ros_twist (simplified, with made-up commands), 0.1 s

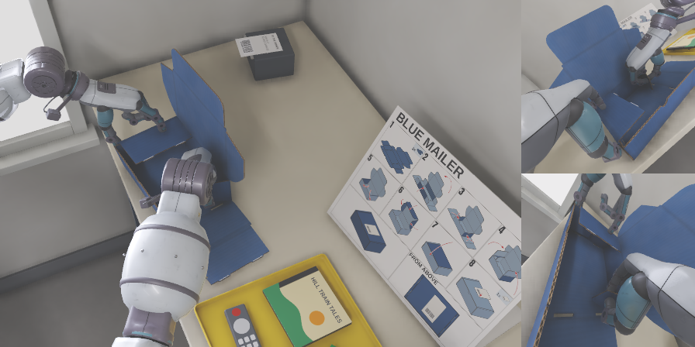R 722 36 35, 27 -5 -96, 50 86 9, 0, tips 23 40 132, 29 58 133, 9 57 78. L 664 241 85, 17 -15 -97, -89 40 -21, 58, tips 21 -7 153, 20 -116 153, 8 -54 93. Base. Camera 300 -715 1141, 38 50 -77, 80 -61 0

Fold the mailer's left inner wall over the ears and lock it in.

right_twist: {linear: {x: 0.001, y: -0.006, z: 0.016}, angular: {x: -0.04, y: 0.11, z: 0.06}}
right_gripper: {position: 0.000}
right_thumb: {thumb_x: 0.000, thumb_y: 0.000, thumb_z: 0.000}
right_index: {index_x: 0.000, index_y: 0.000, index_z: 0.000}
right_middle: {middle_x: 0.000, middle_y: 0.000, middle_z: 0.000}
left_twist: {linear: {x: 0.012, y: -0.021, z: -0.012}, angular: {x: 0.06, y: -0.07, z: -0.10}}
left_gripper: {position: 0.041}
left_thumb: {thumb_x: -0.001, thumb_y: -0.032, thumb_z: 0.000}
left_index: {index_x: 0.001, index_y: 0.014, index_z: 0.001}
left_middle: {middle_x: 0.000, middle_y: 0.000, middle_z: 0.000}
cmd_vel: {linear: {x: 0.000, y: 0.000}, angular: {z: 0.00}}
